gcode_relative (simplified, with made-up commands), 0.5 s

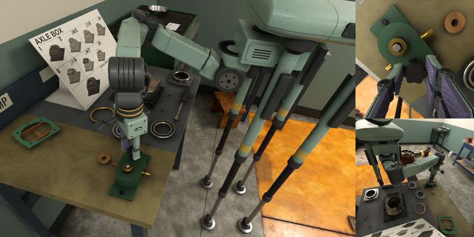R 520 356 101, 1 0 -100, 64 -77 1, 31. Base. Camera 404 727 573, 0 -74 -67, -99 -8 10

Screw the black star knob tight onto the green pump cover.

G91 G1 X0.3 Y0.3 Z-1.2 A0.1 B0.2 C-64.4 S23.8
